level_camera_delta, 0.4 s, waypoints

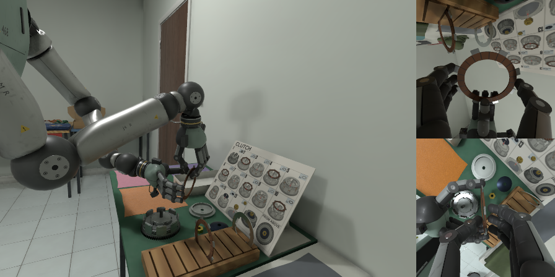R -38 229 637, 5 98 17, 96 0 -29, 8, tips 0 -15 145, 23 13 146, 0 11 147, -23 11 146. L -49 279 647, 95 12 -29, 31 -17 93, 105, tips 0 64 145, 23 -61 146, 0 -59 147, -23 -61 147. Base. Camera 458, 1 19 98, 100 -7 0

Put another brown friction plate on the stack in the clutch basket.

R500499500500500500510t500496500i500504500m500506500r500506500 L500500500499500501485t500495500i500504500m500501500r500503500 B500500500
